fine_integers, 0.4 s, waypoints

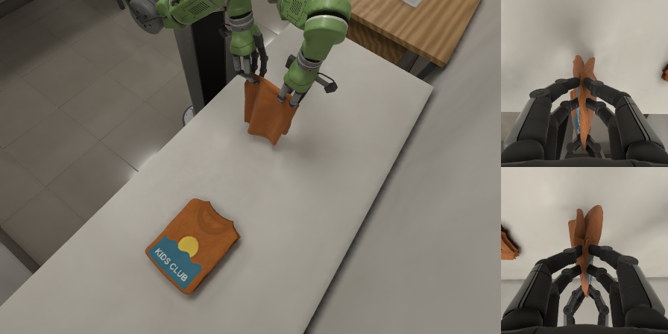R 336 56 1067, 28 20 -94, -59 81 0, 2, tips 18 -7 146, 18 12 146, -18 9 147, -18 -10 147. L 444 134 1066, -5 -3 -100, 58 -81 0, 2, tips 19 4 147, 18 -14 146, -18 -11 147, -18 7 146. Base. Camera 810 -150 1622, -33 18 -93, 30 95 8
33612,5607,106703,-8729,26656,1508,231,1789,-659,14619,1842,1173,14562,-1842,869,14733,-1842,-1021,14688,44447,13439,106625,29779,9512,-853,198,1874,406,14656,1842,-1392,14633,-1842,-1120,14681,-1842,747,14625,0,0,0

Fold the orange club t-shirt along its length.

32777,5011,106569,-8983,27441,1205,0,1819,1929,13067,1842,-2461,12312,-1842,-3063,11994,-1842,2803,12143,43618,12863,106485,29785,9504,-853,0,1852,-2299,12906,1842,2459,12274,-1842,2841,12117,-1842,-3050,12064,4,10,-3
